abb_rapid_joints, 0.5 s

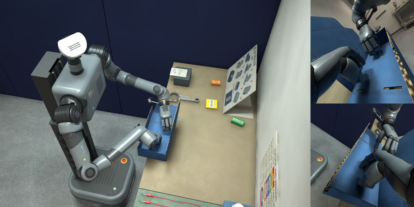R joints 20 38 -47 114 55 -67 -30, 434 -41 822, 0 -9 -100, 10 99 -9, 31, tips 17 23 123, 26 70 125, 6 71 125, -15 71 121. L joints -3 26 -14 108 82 -56 -65, 480 93 836, 19 -47 -86, -31 80 -51, 31, tips 17 -23 124, 26 -70 125, 6 -71 124, -15 -73 121. Torso joints 706. Base. Camera 709 -997 2406, -16 62 -77, 97 23 -2
T_ROB_R: MoveAbsJ [19.8,37.9,-47.5,113.5,55.0,-66.8,-29.7], vmax, fine, tool0;
T_ROB_R: g_MoveTo 31.5;
T_ROB_R: Set_thumb [17.3,22.7,123.4];
T_ROB_R: Set_index [25.6,70.4,125.4];
T_ROB_R: Set_middle [5.6,71.0,124.6];
T_ROB_R: Set_ring [-14.8,71.2,120.8];
T_ROB_L: MoveAbsJ [-2.9,26.4,-14.2,107.7,81.7,-56.3,-64.6], vmax, fine, tool0;
T_ROB_L: g_MoveTo 31.3;
T_ROB_L: Set_thumb [17.0,-22.9,123.9];
T_ROB_L: Set_index [25.7,-70.4,124.9];
T_ROB_L: Set_middle [5.6,-70.8,124.3];
T_ROB_L: Set_ring [-14.9,-72.8,121.0];
Set_torso [706.0];
Set_base [0.0,0.0,0.0];

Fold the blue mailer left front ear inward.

T_ROB_R: MoveAbsJ [19.7,37.8,-48.3,112.8,54.3,-67.0,-29.7], vmax, fine, tool0;
T_ROB_R: g_MoveTo 34.2;
T_ROB_R: Set_thumb [17.1,22.4,123.6];
T_ROB_R: Set_index [25.6,75.4,125.4];
T_ROB_R: Set_middle [5.6,70.8,124.9];
T_ROB_R: Set_ring [-15.2,71.1,120.8];
T_ROB_L: MoveAbsJ [-6.6,32.6,-2.8,105.2,93.9,-63.6,-72.6], vmax, fine, tool0;
T_ROB_L: g_MoveTo 31.1;
T_ROB_L: Set_thumb [17.2,-22.7,123.1];
T_ROB_L: Set_index [25.7,-70.3,124.9];
T_ROB_L: Set_middle [5.6,-71.0,124.3];
T_ROB_L: Set_ring [-15.0,-71.9,121.1];
Set_base [0.1,0.0,0.0];
